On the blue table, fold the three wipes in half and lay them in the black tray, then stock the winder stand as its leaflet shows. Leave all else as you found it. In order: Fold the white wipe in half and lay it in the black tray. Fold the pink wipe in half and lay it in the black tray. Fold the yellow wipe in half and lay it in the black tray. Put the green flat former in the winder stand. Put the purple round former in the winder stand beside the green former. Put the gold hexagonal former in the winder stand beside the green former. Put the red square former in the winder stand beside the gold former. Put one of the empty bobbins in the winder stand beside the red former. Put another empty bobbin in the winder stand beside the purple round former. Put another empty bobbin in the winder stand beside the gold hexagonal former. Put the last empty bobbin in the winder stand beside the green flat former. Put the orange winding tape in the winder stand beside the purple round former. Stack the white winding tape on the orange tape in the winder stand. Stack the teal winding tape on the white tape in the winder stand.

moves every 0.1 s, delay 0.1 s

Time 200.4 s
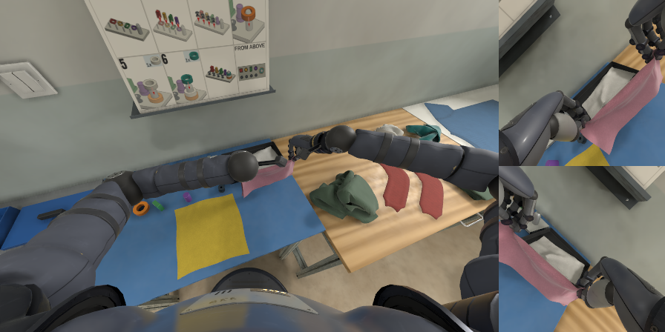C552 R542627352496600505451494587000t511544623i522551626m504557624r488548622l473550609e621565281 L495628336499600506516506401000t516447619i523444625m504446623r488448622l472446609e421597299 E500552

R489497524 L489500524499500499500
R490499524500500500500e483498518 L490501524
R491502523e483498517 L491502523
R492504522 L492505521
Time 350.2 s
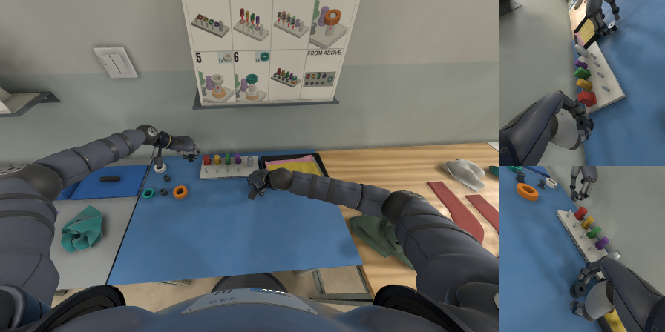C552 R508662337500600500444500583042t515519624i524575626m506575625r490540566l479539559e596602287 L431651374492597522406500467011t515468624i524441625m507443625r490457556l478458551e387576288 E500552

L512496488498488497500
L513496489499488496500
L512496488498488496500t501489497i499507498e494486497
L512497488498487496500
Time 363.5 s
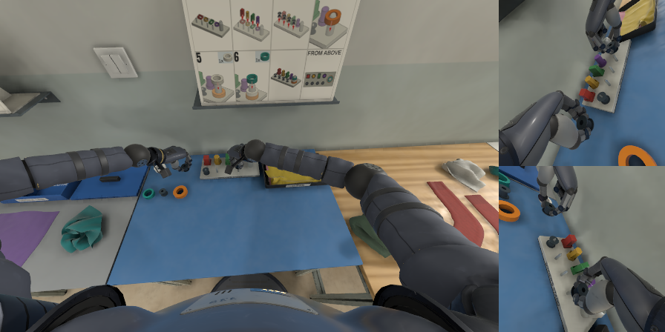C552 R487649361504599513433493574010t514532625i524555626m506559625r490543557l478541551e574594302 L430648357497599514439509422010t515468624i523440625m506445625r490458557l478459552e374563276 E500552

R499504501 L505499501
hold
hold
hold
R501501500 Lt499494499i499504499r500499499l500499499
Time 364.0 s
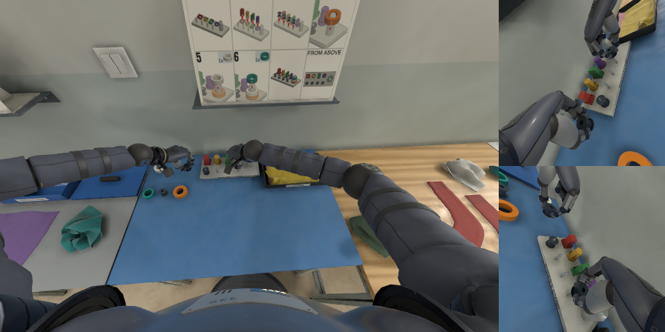C552 R486650362504599513433493574010t514532625i524555626m506559625r490543557l478541551e572594302 L432648357497599514439509422010t515468624i523440625m506445625r490458557l478459552e375564277 E500552

hold
R501502501501499500500
R501503502501499501500
R501504502
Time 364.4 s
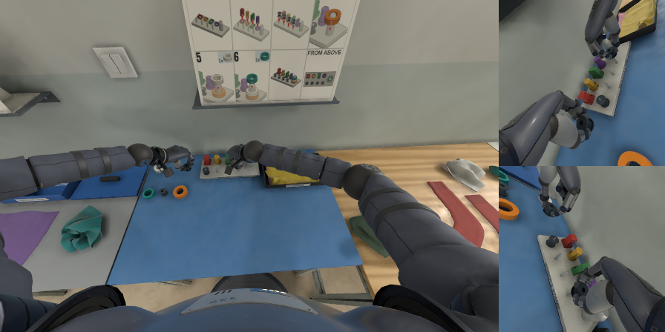C552 R486651362504599514433492574010t514532625i524555626m506559625r490543557l478541551e573594302 L432648357497599514439509422011t514468624i523441625m506445625r490457556l478458551e375564277 E500552

R500504501
R500504500
R500504499
R500504499
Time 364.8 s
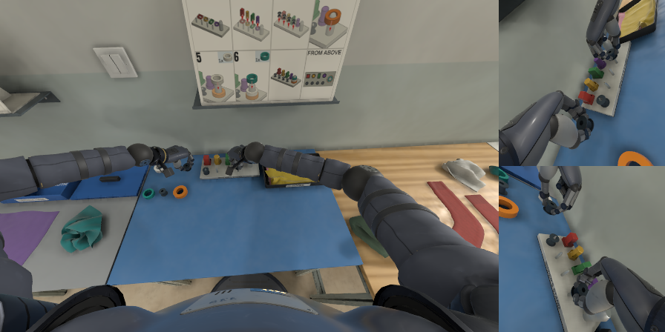C552 R486653362503599514433492574010t514532625i524555626m506559625r490543557l478541551e572595302 L432648357497599514439509422011t514468624i523441625m506445625r490457556l478458551e375564277 E500552

R500505500
R500505500
R500504500
R500504500
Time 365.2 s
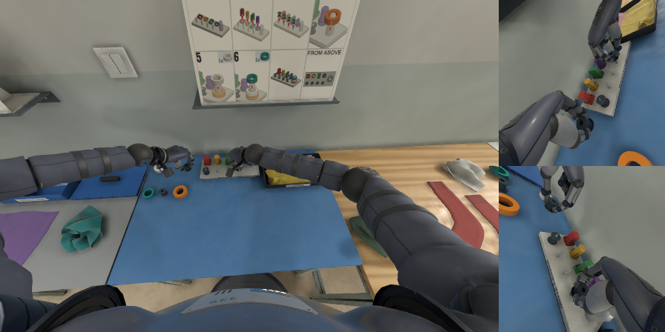C552 R486655362503599514433492574010t514532625i524555626m506559625r490543557l478541551e572596301 L432648357497599514439509422011t514468624i523441625m506445625r490457556l478458551e375564277 E500552

R500504499
R500504499
R500504500
R500505500
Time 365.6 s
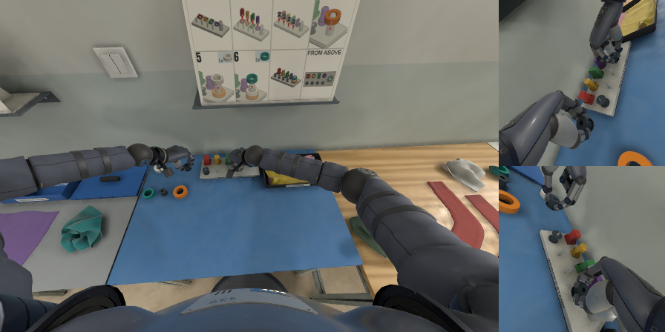C552 R486657362503599514433492574010t514532625i524555626m506559625r490543557l478541551e572597301 L432648357497599514439509422011t514468624i523441625m506445625r490457556l478458551e375564277 E500552

R500504499 Lt501493498m500503499
R500504499
R500505500
R500505500
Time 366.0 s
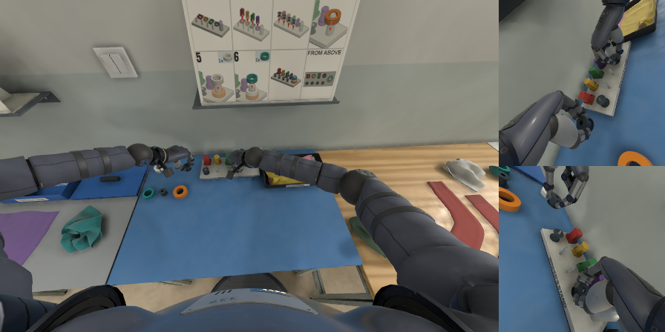C552 R486659362503599514433492574010t514532624i524555626m506559625r490543557l478541551e571598300 L432648357497599514439509422011t514468624i523441625m506445626r490457556l478458551e375564277 E500552

R500504500t501508498m500497499l500501500
hold
R500502499
hold
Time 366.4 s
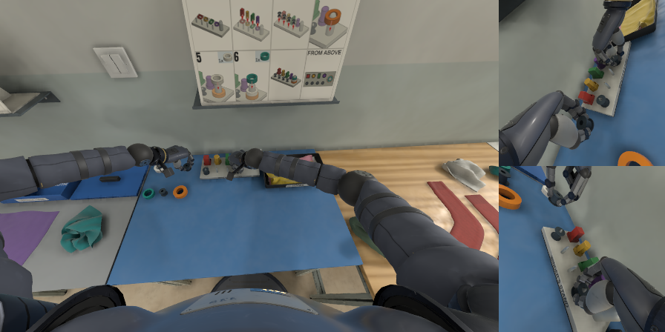C552 R486660362503599514433492574010t514532624i524555626m506559625r490543556l478542551e571599300 L432648357497599514439509422011t514468624i523441625m506445626r490457556l478458551e375564277 E500552

hold
Rt501507498i499495498
Rt500502500i500499500m500499500
Rt500499500i500501500m500501500
Rt500498500i500503500m500503500
Rt500496500i500504500m500504500 L501500500
Rt501495500i500506500m500505500
Rt502485500i499513500m500512500r500498504l500499501
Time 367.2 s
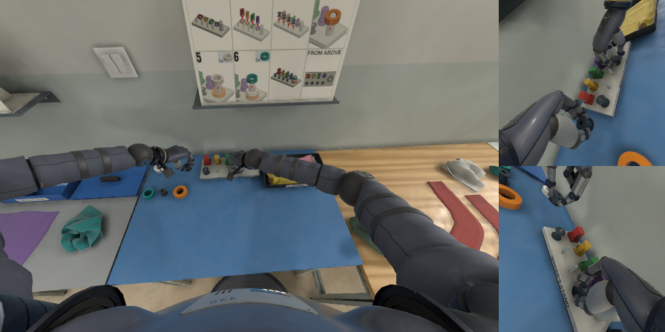C552 R486661362503599514433492574014t513531624i524558626m506563626r490543556l478542551e571599300 L432648357497599514439509422011t514468624i523441625m506445626r490457556l478458551e375564277 E500552

Rt502482500i500514500r500499504l501497503
Rt503482500i500512500r500497505l501497505
R501501500t502486500r500499506l501499505
Rt502490500l500500504
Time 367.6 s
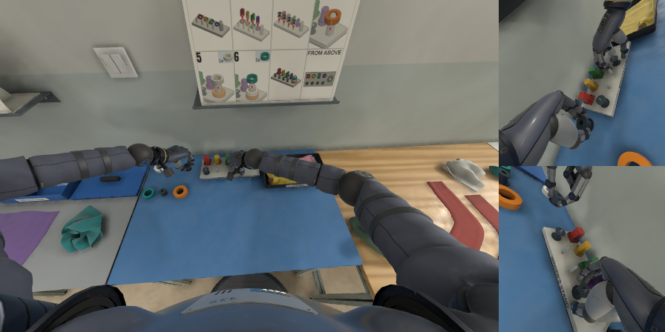C552 R486661362503599514433492574043t515516624i524573626m506574626r490540561l478539555e571599300 L432648357497599514439509422011t514468624i523441625m506445626r490457556l478458551e375564277 E500552

hold
R500498501t500503501r500500502l500500502
R500492500t499509501
R501484498t499510501l501500501
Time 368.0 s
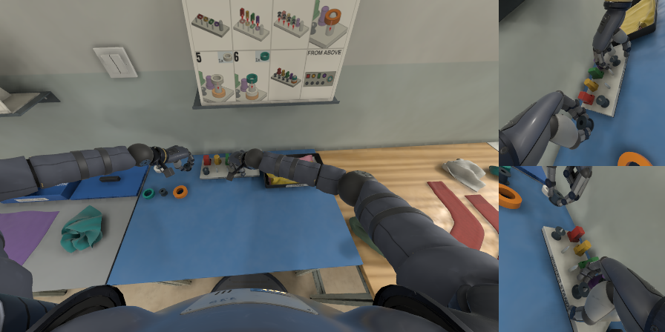C552 R486660362503599514433492574048t516511624i524574626m506574626r490540566l478539559e571599300 L432648357497599513439509422011t514468624i523441625m506445626r490457556l478458551e375564277 E500552

R502479495t499507500
R503477491
R506478486
R509481483499501500500e517492499
